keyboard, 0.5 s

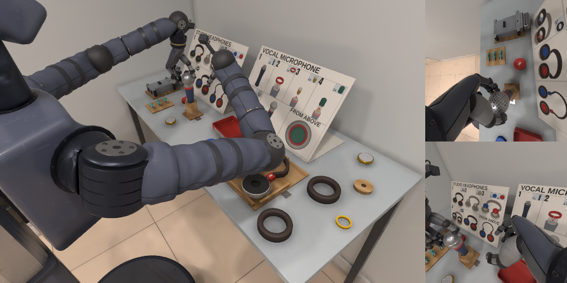R -28 429 905, -49 74 45, 67 0 74, 29, tips 15 16 124, 15 78 126, 6 44 74, -10 40 66, -22 39 60. L -148 458 1002, 40 89 -23, 83 -46 -31, 48, tips 15 -12 124, 24 -75 125, 6 -74 126, -10 -40 66, -21 -39 60. Base. Camera 637, -5 62 78, 100 9 0

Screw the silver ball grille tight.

L> d1 w1 e57 x19 thumb 2 -35 -8 index -2 13 -3 middle -1 16 -5 ring 0 0 -4 little 1 -1 -4
